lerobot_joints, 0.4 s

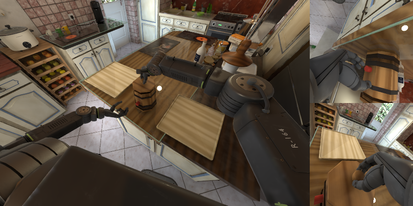R joints 89 -8 -96 62 72 -45 50, 557 234 214, -6 23 -97, 82 56 8, 22, tips 14 21 104, 20 55 106, 5 56 105, -9 36 47, -18 35 43. L joints -35 61 7 107 140 -34 132, 425 323 97, 92 -38 10, 21 68 70, 40, tips 12 -13 105, 20 -65 105, 5 -65 106, -8 -34 55, -18 -33 50. Torso joints 868. Base. Head 18 52. Camera 125 26 611, 58 19 -79, 31 -95 0
{"right_j1.pos": 89.4, "right_j2.pos": -8.3, "right_j3.pos": -95.8, "right_j4.pos": 62.4, "right_j5.pos": 71.7, "right_j6.pos": -45.0, "right_j7.pos": 49.5, "right_grip.pos": 28, "right_thumb_x.pos": 13.8, "right_thumb_y.pos": 20.6, "right_thumb_z.pos": 104.4, "right_index_x.pos": 20.0, "right_index_y.pos": 55.1, "right_index_z.pos": 105.7, "right_middle_x.pos": 5.4, "right_middle_y.pos": 55.9, "right_middle_z.pos": 105.0, "right_ring_x.pos": -8.9, "right_ring_y.pos": 35.7, "right_ring_z.pos": 46.8, "right_little_x.pos": -18.4, "right_little_y.pos": 34.8, "right_little_z.pos": 42.7, "left_j1.pos": -35.1, "left_j2.pos": 61.2, "left_j3.pos": 7.1, "left_j4.pos": 107.5, "left_j5.pos": 139.9, "left_j6.pos": -34.5, "left_j7.pos": 131.9, "left_grip.pos": 49, "left_thumb_x.pos": 12.2, "left_thumb_y.pos": -12.9, "left_thumb_z.pos": 104.7, "left_index_x.pos": 19.7, "left_index_y.pos": -65.2, "left_index_z.pos": 105.1, "left_middle_x.pos": 5.2, "left_middle_y.pos": -65.3, "left_middle_z.pos": 105.6, "left_ring_x.pos": -8.4, "left_ring_y.pos": -34.0, "left_ring_z.pos": 55.2, "left_little_x.pos": -18.1, "left_little_y.pos": -33.1, "left_little_z.pos": 49.7, "t1.pos": 868.5, "forward.pos": 0.0, "left.pos": 0.0, "turn_left.pos": 0.0, "pan.pos": 17.9, "tilt.pos": 52.1}

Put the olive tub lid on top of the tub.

{"right_j1.pos": 86.5, "right_j2.pos": -8.5, "right_j3.pos": -92.2, "right_j4.pos": 60.2, "right_j5.pos": 73.2, "right_j6.pos": -46.7, "right_j7.pos": 45.2, "right_grip.pos": 9, "right_thumb_x.pos": 15.6, "right_thumb_y.pos": 35.7, "right_thumb_z.pos": 100.4, "right_index_x.pos": 18.8, "right_index_y.pos": 47.2, "right_index_z.pos": 103.5, "right_middle_x.pos": 5.3, "right_middle_y.pos": 50.1, "right_middle_z.pos": 103.0, "right_ring_x.pos": -9.0, "right_ring_y.pos": 35.9, "right_ring_z.pos": 46.5, "right_little_x.pos": -18.0, "right_little_y.pos": 34.8, "right_little_z.pos": 42.8, "left_j1.pos": -35.4, "left_j2.pos": 61.3, "left_j3.pos": 7.3, "left_j4.pos": 107.6, "left_j5.pos": 139.9, "left_j6.pos": -34.4, "left_j7.pos": 132.0, "left_grip.pos": 49, "left_thumb_x.pos": 12.3, "left_thumb_y.pos": -12.9, "left_thumb_z.pos": 104.7, "left_index_x.pos": 19.5, "left_index_y.pos": -64.4, "left_index_z.pos": 105.1, "left_middle_x.pos": 5.2, "left_middle_y.pos": -65.3, "left_middle_z.pos": 105.5, "left_ring_x.pos": -8.5, "left_ring_y.pos": -33.5, "left_ring_z.pos": 54.9, "left_little_x.pos": -17.9, "left_little_y.pos": -33.1, "left_little_z.pos": 49.8, "t1.pos": 867.6, "forward.pos": 0.0, "left.pos": -0.2, "turn_left.pos": 0.0, "pan.pos": 17.8, "tilt.pos": 52.0}
